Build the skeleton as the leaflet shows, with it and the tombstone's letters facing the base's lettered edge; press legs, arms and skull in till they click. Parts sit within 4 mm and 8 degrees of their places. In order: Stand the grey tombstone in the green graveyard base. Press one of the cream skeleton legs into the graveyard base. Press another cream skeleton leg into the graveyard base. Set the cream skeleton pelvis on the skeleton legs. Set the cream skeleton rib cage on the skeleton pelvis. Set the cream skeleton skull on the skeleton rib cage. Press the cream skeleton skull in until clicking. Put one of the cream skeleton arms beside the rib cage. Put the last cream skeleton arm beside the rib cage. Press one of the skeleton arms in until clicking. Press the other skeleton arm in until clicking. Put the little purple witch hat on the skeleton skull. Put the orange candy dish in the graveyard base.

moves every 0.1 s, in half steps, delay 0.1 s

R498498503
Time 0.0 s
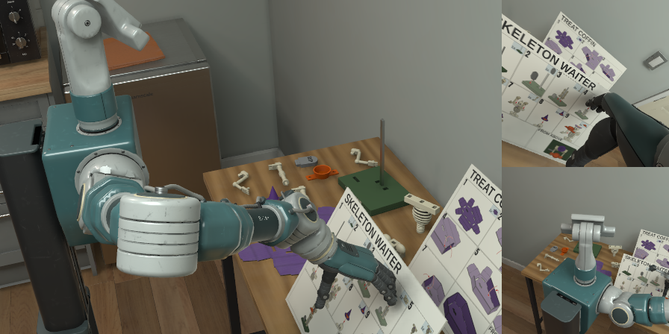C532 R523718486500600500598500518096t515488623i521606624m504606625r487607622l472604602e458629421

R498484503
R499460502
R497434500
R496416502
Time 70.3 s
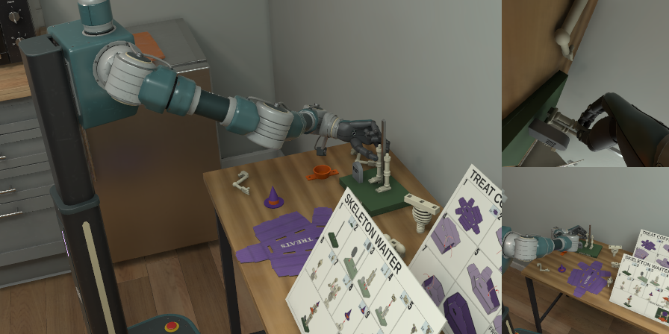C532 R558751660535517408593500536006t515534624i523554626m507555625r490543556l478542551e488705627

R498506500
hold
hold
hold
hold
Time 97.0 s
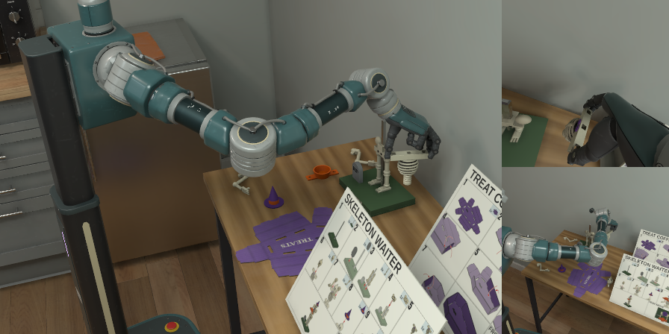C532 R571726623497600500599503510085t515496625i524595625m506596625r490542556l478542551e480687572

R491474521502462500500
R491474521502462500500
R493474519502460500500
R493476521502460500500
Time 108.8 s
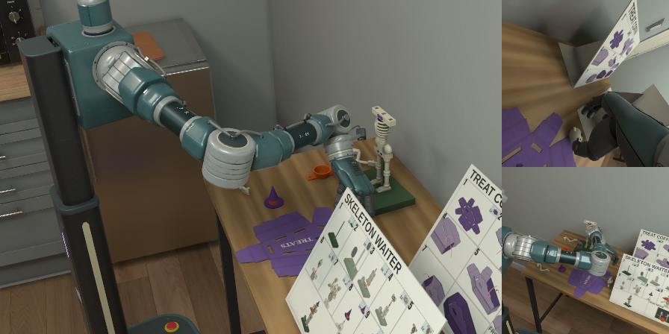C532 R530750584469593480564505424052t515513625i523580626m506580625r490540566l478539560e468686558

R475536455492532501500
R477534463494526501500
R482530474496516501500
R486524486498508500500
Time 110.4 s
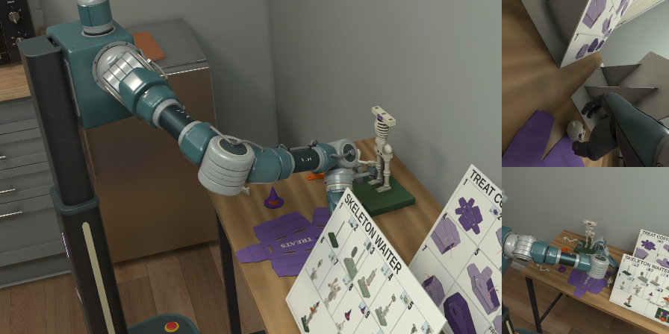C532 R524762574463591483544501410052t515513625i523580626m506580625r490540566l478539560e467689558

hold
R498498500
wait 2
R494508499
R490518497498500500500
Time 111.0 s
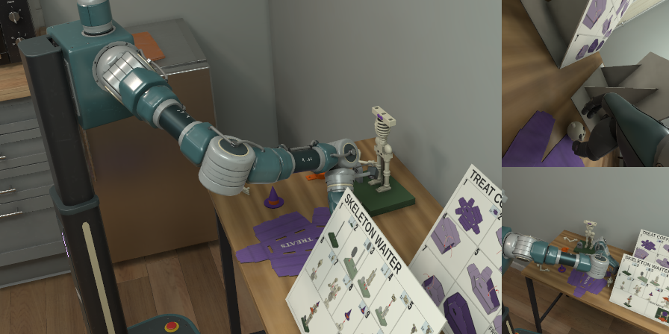C532 R524763574463591483544501410052t515513625i523580626m506580625r490540566l478539560e467689558

R487522496
R488522498e500498500
R490520497e500498500
R492514497
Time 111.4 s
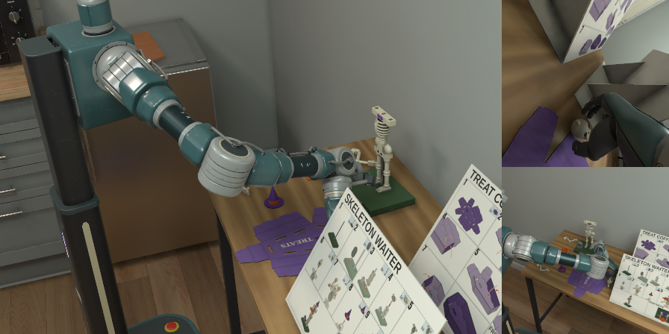C532 R522768573463591482544500410052t515513625i523580626m506580625r490540566l478539560e467689558

R494508499
R496502501
hold
Rt500504500i500497500m500497500
Rt500506500i500495500m500495500
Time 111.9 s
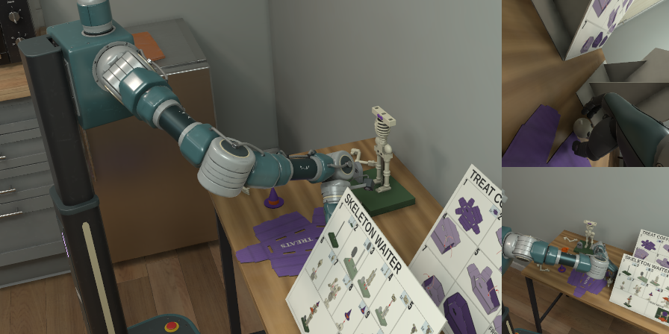C532 R522769572463591482544500410051t515514625i523580626m506580625r490540566l478539560e466690558

Rm500495500
Rt500505500i500495500m500495500
Rt500505500i500495500m500495500
Ri500495500m500495500
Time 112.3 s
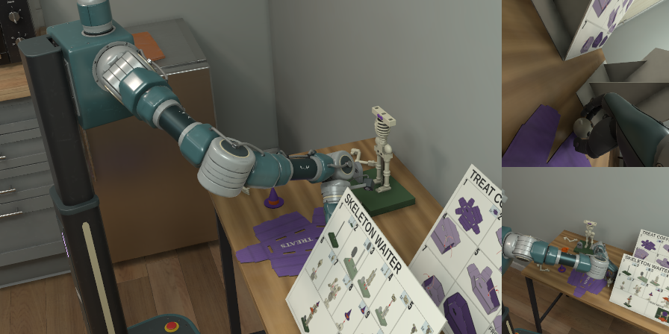C532 R522769572463591482544500410038t515521625i523573626m506573625r490540566l478539560e466690558

Rt500505500i500495500m500495500
Rt500505500i500495500m500495500
Rt500500499i500494500m500499500
Rt500503499i500499499m500498499
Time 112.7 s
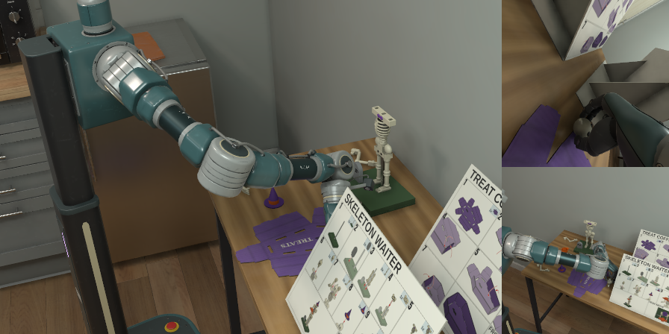C532 R522769572463591482544500410032t515522625i523568626m506570626r490540566l478539560e466690558

Rt501514497i500495499m500494498r500500498l500500499
Rt502524494i499492497m500490496r500500497l501500497
Rr500500497
Ri499490497m500489496r500500497l501501497
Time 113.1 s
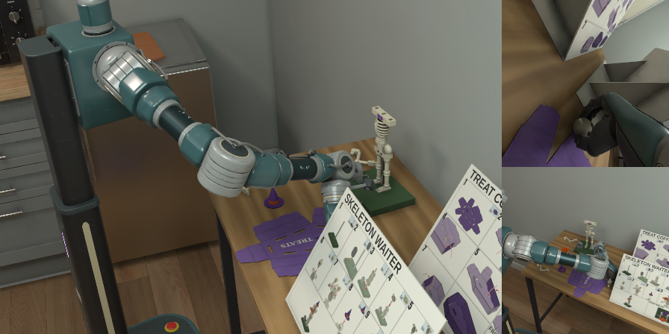C532 R522769572463591482544500410029t515525624i524568625m506569625r490540563l479539557e466690558

Rr500500497l501501497
Rr500500497
Rr500500497l500500498
hold
Rr500501497l500500498
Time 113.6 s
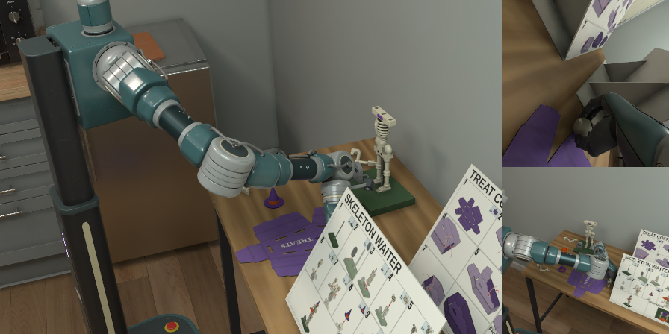C532 R522769572463591482544500410028t515525624i524567625m506569625r490540559l479540554e466690558

R498494500
R499472504500500498500
R502446512501500494500r500501499l500501499
R513432537506500485500
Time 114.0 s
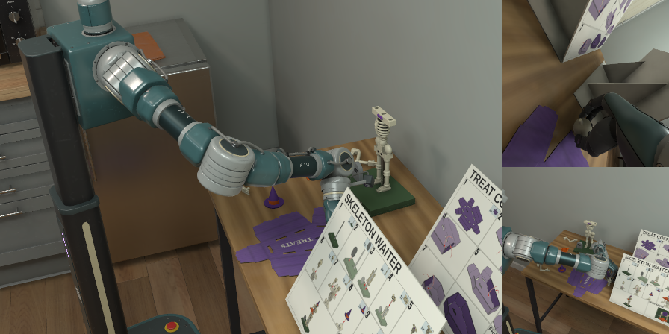C532 R522763573465592482544499410028t515525624i524567625m506569625r490541557l479540552e466687557

R525432561509500477500
R531436576510500472500r499501499l500501499
R534438582512500470500
R534440582514500468500
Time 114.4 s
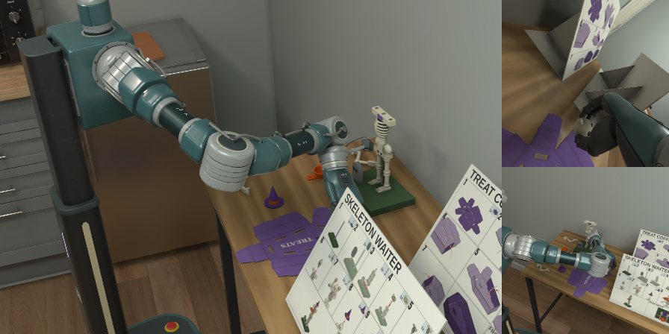C532 R530750589483598489544498410028t515525624i524567625m506569625r490542556l478542551e468686559

R534440580515502466500
R531440578515502466500
R531440576515500466500
R531440574515498466500
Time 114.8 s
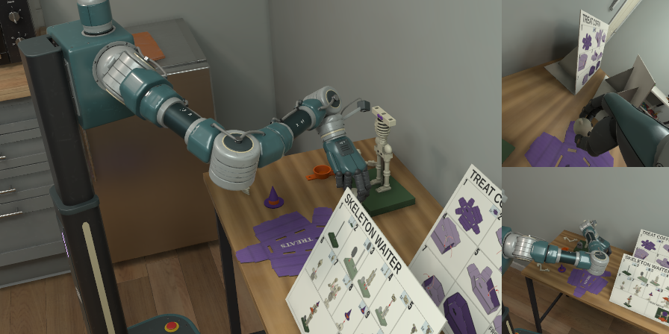C532 R538737606508600500543497410028t515525624i524567625m506569625r490542556l478542551e472689563

R529440575515498466500
R527440575515500466500e520510527
R529438575517500465500e523506531
R529436575516500467500t503521494r500501499
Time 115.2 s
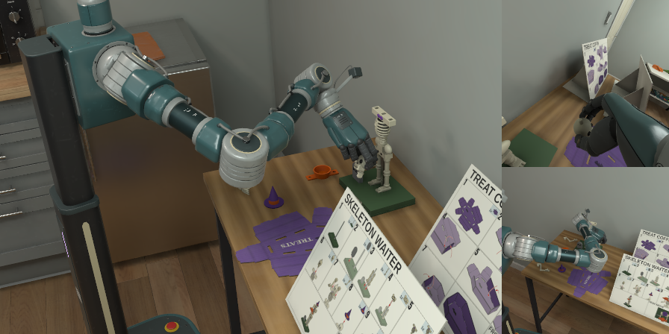C532 R546724622533594512542497409028t515525624i524567625m506569625r490542556l478542551e476691569

R527434577516498469500
R527432577514498472500
R527432575514500472500
R526434573514500474500
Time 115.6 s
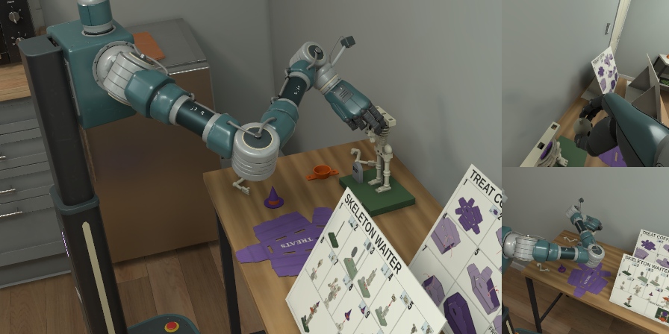C532 R553710639552583522542498409028t516525624i524567625m506569625r490543556l478542551e482693580

R526438569512500474500e527496551
R520452558511500478500
R515472546510500482500
R508496527507498489500
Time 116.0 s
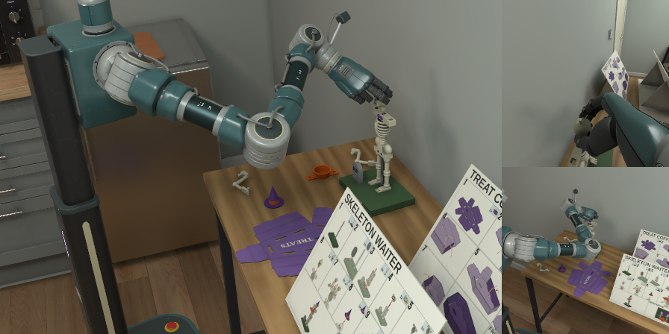C532 R559699652564572528541499409028t516525624i524567625m506569625r490543556l478542551e487693590

R502512512
R498516502
R496512503
hold
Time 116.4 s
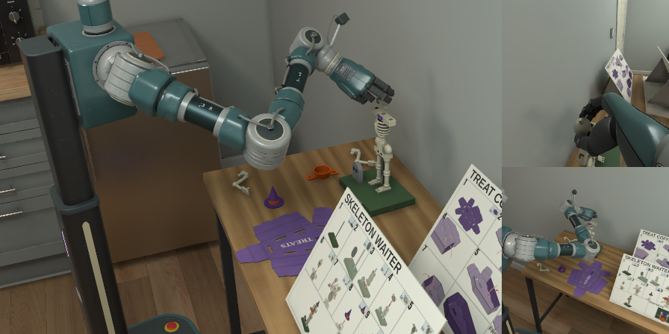C532 R560702653565570529542499409028t516525624i524567625m506569625r490543556l478542551e487695590

hold
hold
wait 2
R496500499501500504500
R496502499501500508500
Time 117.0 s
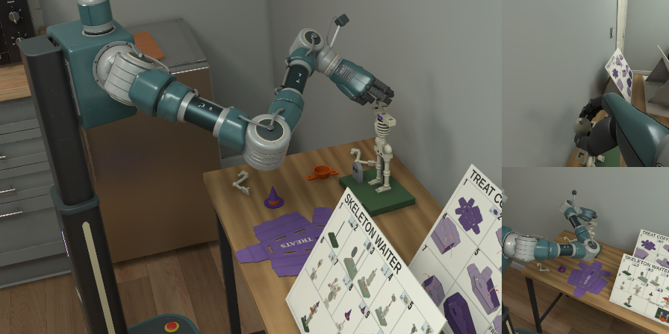C532 R559703653564571530542500409028t516525624i524567625m506569625r490543556l478542551e487695590

R496504499501498508500
R496504501501498506500
R496506501
R496508501
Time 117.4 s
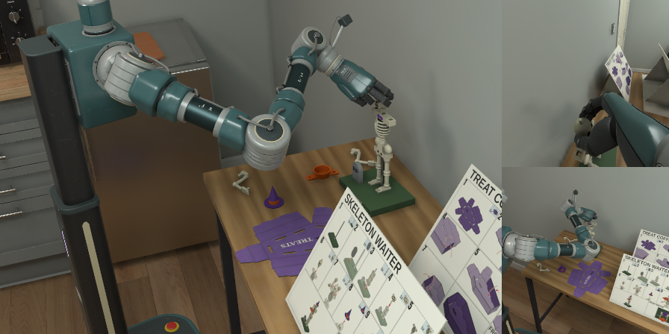C532 R559704653561573531543502410028t516525624i524567625m506569625r490543556l478542551e487695590

R496510501
R498510500
R498508500
R496506501
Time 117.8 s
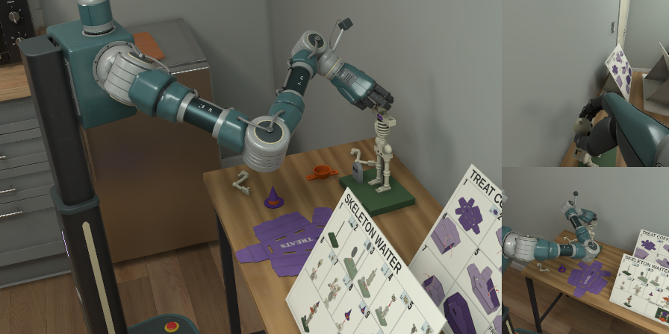C532 R559706653561573531543502410028t516525624i524567625m506569625r490543556l478542551e486696590

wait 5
Rt501511498i499495499m500495499
Rt499500500i500499500m500499500
Rt500499500i500501500m500501500
Rt500499500i500502500m500502500
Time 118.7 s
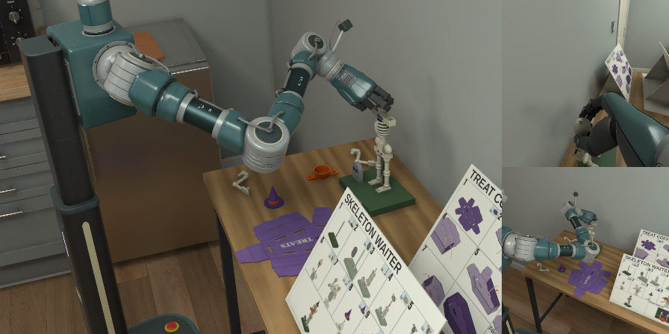C532 R559707653561573531543502410031t516523625i525568625m507570626r490543556l478542551e486696590

R498502502t500499500i500502500m500502500
Rt500498500i500503500m500503500
Rt499492500i499509500m500507500r500499504l500499503
Rr500499503
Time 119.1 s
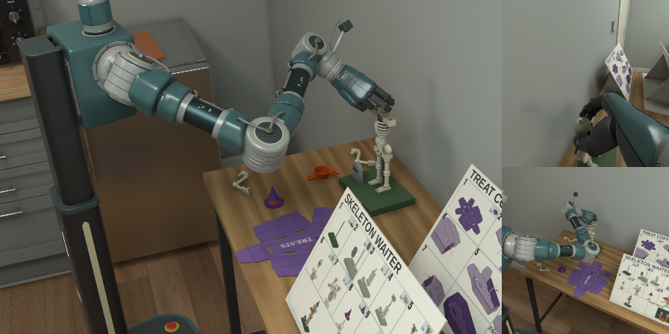C532 R559707653561573531543502410038t516520625i525573625m507574626r490543556l478542551e486697590

R496496501r500498507l501498506
Rt500498500r500499504l501499503
Rl500500503
Rr500500502l500500502
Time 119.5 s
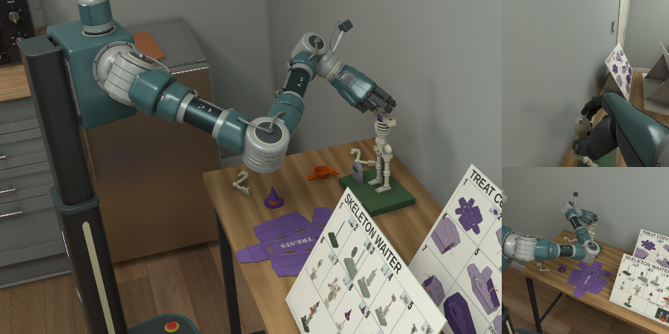C532 R559707653561573531543502410049t515515625i524579625m507578626r490541563l478540557e486697590

Rr500500502
Rr500500502
Rr500500502l501500501
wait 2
R481480493r500499501l500499501
R466462485t500503500i500497500m500497500
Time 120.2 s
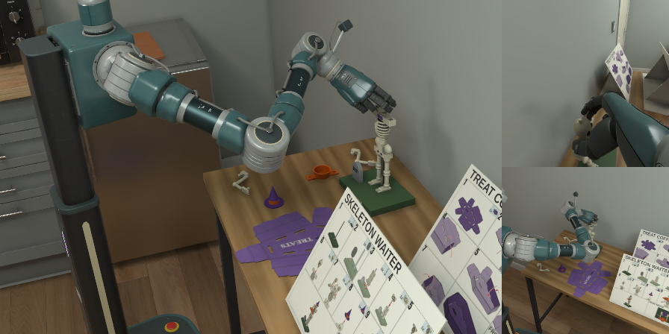C532 R558706652561573531543502410049t515515625i524579625m507578626r490541566l479540559e486696589

R467456482494492503500t500509500i500492500m500491500
R478462489489484506500t500513500i500488500m500487500
R493472497483478510500t500512500i500488500m500487500e504470483
R506482501480472515500t500512500i500488500
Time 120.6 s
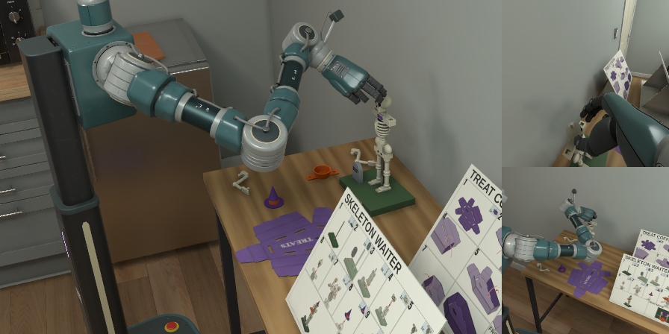C532 R554698650554578531552498414026t515526625i524568625m507566626r490540566l478539560e486691585

R510486503478470515500t500505500i500495500m500494500
R509488505480470513500t500504500i500495500
R509488507480470513500t500503499m500497499
R509488507480470515500t501512496i499493498m499494497r500501498l501501498
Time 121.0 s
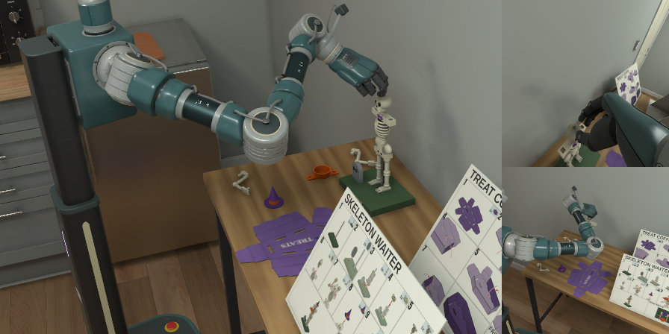C532 R556696650539588528570492429013t516533625i524560626m507560626r490540566l478539560e487687584

R507490507480470515500t499502500i500499500m500499500r500501500l501500500
R507492509480470515500
R507490509480470513500r500500501
R507488509478470513500
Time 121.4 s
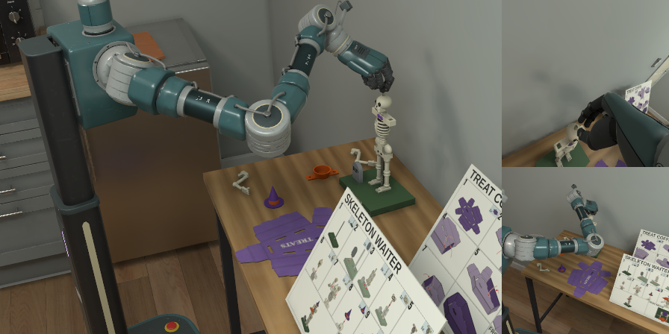C532 R558695652523595521585491448009t515535625i524559625m506559625r490541566l479539559e489683586

R507488507478470513500t500499500m500501500
R507486509480470513500
R507486509480472515500
R507488507480472513500
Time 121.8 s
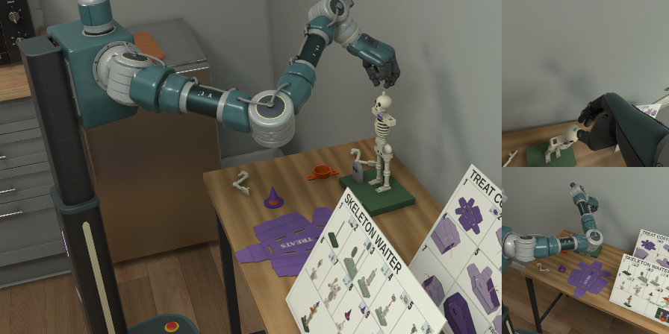C532 R559692653509599509595495469010t515534625i524559626m506559625r490541566l479539559e491679590

R505494505483476510500
R503502506489482508500
R500512502493490505500e503494504
R498518500496494503500
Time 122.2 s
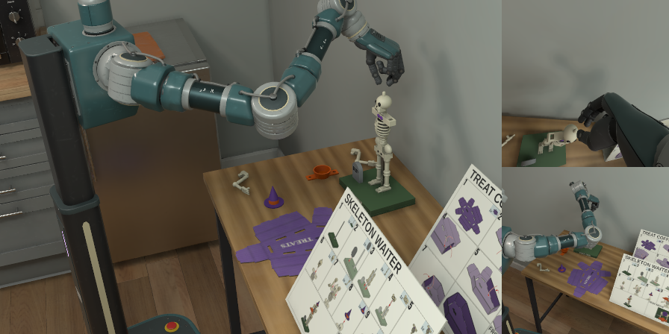C532 R560693653501600500599499483010t515534625i524559626m506560625r490541566l479539559e492677592

R496518501
R496512501
R496504501
hold
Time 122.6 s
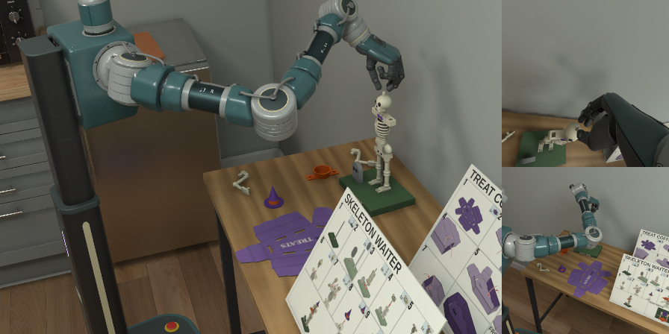C532 R560696653501600500599499484010t515534625i524559626m506560625r490541566l479539559e492678592

hold
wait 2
R496508503498500502500
R496518503498498502500
R496522503498498502500
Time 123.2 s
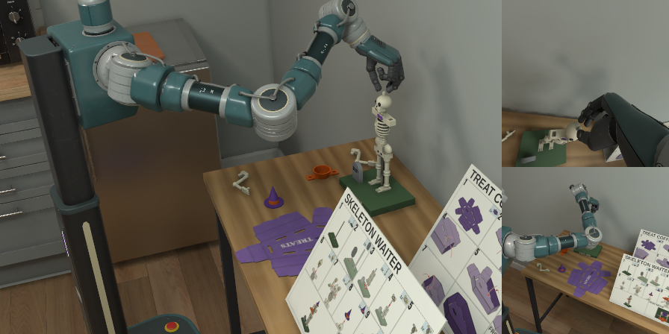C532 R560698654500600499599500485010t515534625i524559626m506560625r490541566l479539559e492679592

R498520500
R498518500
R496520501
R494522503
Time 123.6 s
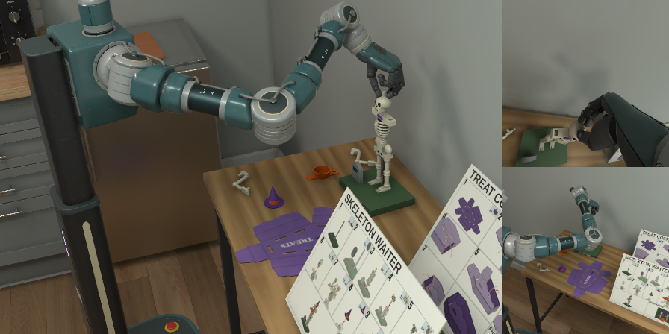C532 R560701653500600499599500485010t515534625i524559626m506559624r490541566l479539559e491680591

R494530503
R496538503m500501502
R496542503t501501500
R496542503t501502500m500502504
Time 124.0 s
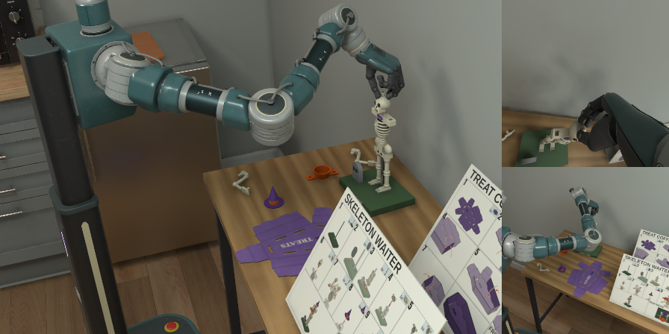C532 R560702653501600500599498485011t514533625i524559626m506559623r490541566l479539559e491681591

hold
hold
hold
Rt500503499
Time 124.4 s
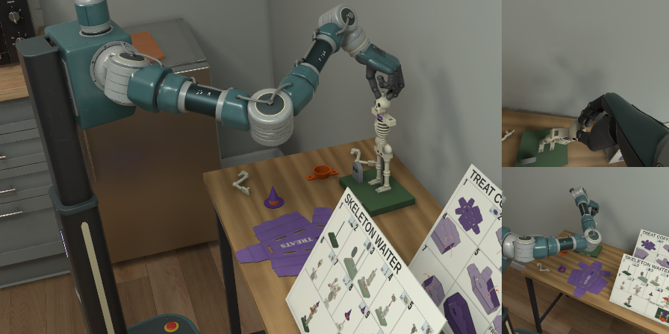C532 R560702653502600500599498484012t516533625i524559626m506561626r490541566l479539559e491681591

R497540507m501500502
hold
R497534505m501497499
R497510505i500498499m500496498
R495486505497496505500t499499500i499501499m500499498
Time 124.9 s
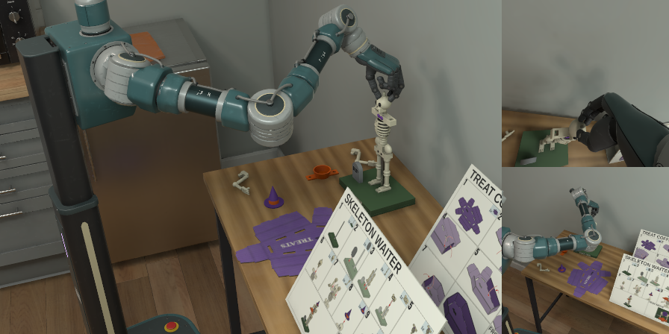C532 R560702653501600500599499484013t516534624i524561626m507563628r490541566l479539559e491681591

R491466505498490500500t499494500i499506499m500503497
R482454504500482498500t499492500m500505497
R472468500501474496500t500494500m500504499
R469490498501466494500e481496454
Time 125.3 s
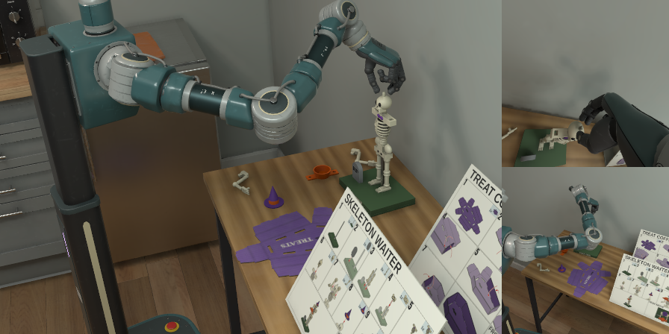C532 R559696654501600499600499494023t514528624i523566625m507566625r490541566l479539559e491679589

R471504498499462494500i501500501
R474506500499460494500
R472504502501460494500
R472504500501462494500
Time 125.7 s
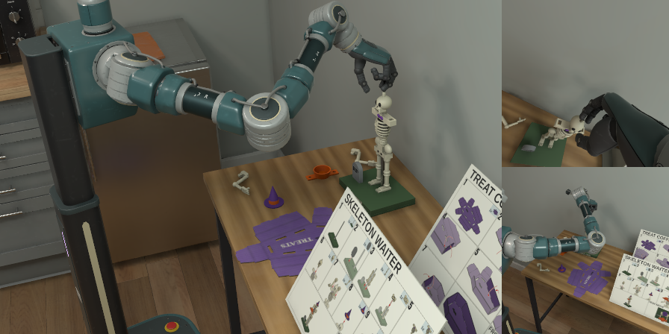C532 R554697653506600500597495522025t515527624i524567626m507567625r490541566l479539559e486679579

R471504498501462494500
R472506500501462494500
R470506502501462496500
R470508502499462496500
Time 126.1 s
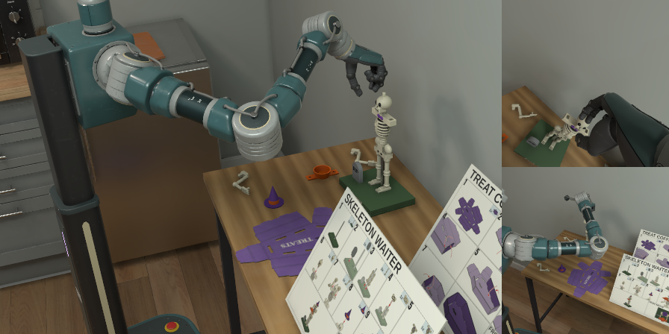C532 R548698653510599503587490548025t515527624i524566626m507567625r490541566l479539559e481679571

R468508503499462494500
R466510505501462494500
R465514507501462496500
R465516507501462496500
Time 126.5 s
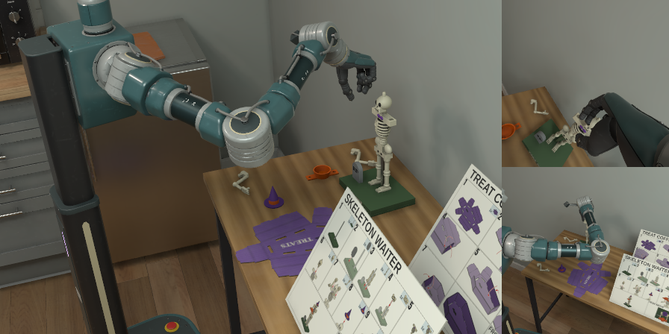C532 R542700654513599506570487571025t515527624i524566626m507567625r490541566l479539559e477679565

R465518509501460496500
R463518509499460496500
R461520512499462496500
R460522514499462496500
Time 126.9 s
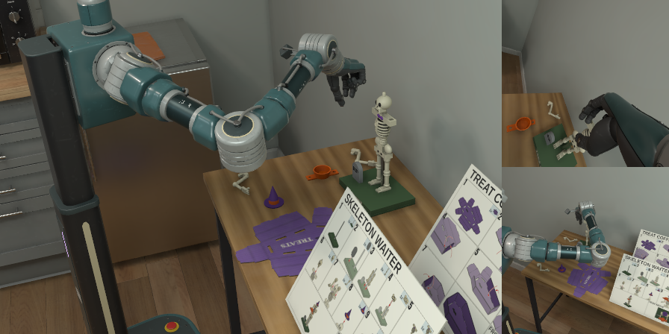C532 R535704656513599510546485588025t515527624i524566626m507567625r490541566l479539559e474679562

R458526514499462496500
R458526516501462496500
R456528516502460498500
R454530519500460498500
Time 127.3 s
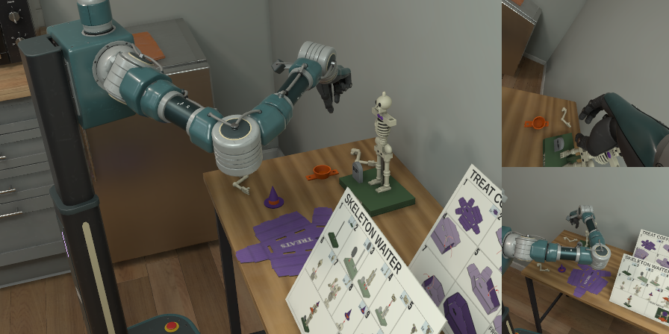C532 R526710659513598514519483597025t515527624i524566626m507567625r490541566l479539559e473680561

R454532521499462496500
R452532521499462496500e503510506
R452532521499462496500
R452532521500460498500
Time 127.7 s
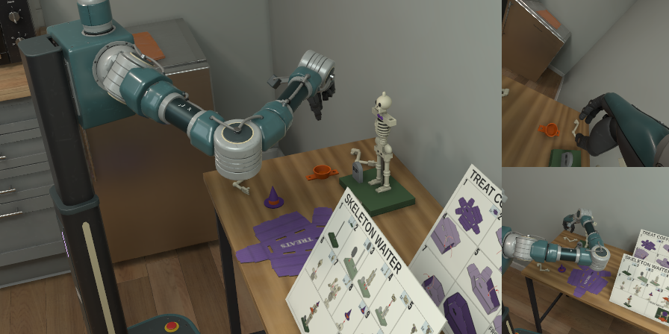C532 R517717663511598517490484598025t515527624i524566626m507567625r490541566l479539559e473683563

R452534521500460498500
R454534519500462498500
R456532516499462496500
R458532514499462496500
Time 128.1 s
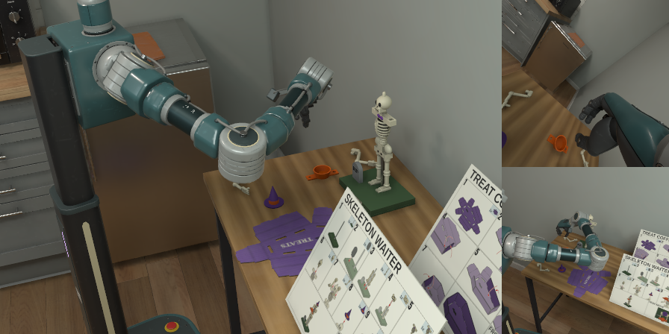C532 R507724667507598520462484591025t515527624i524566626m507567625r490541566l479539559e475688567

R457532512500462498500
R459530512500462498500
R461528510502460498500
R463528507502460498500
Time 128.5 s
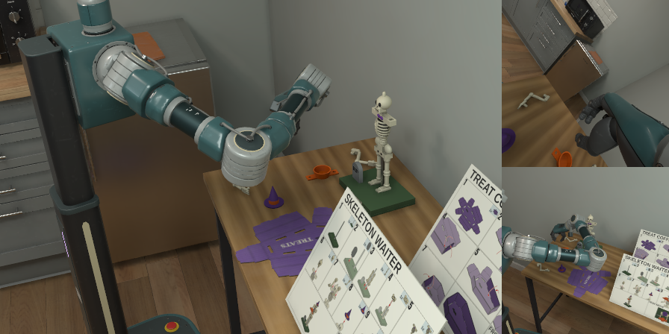C532 R499731670503597522438485577025t515527624i524566626m507567625r490541566l479539559e477693572

R464528505499462496500
R464528505499462496500
R466528503502462498500e509512523
R468526501502462498500
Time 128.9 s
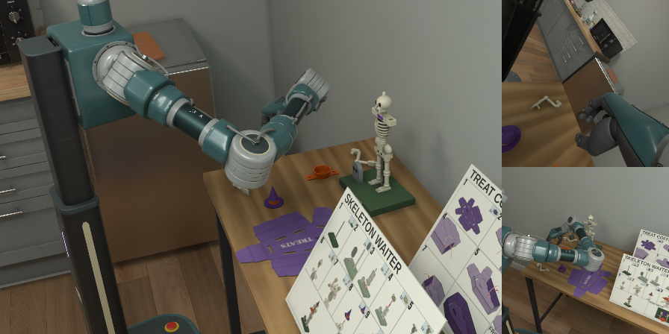C532 R491737671499597524418486555025t515527624i524566626m507567625r490541566l479539559e479697577

R467524499502462498500
R469524498500462498500
R469524496500462498500
R471524494501460496500
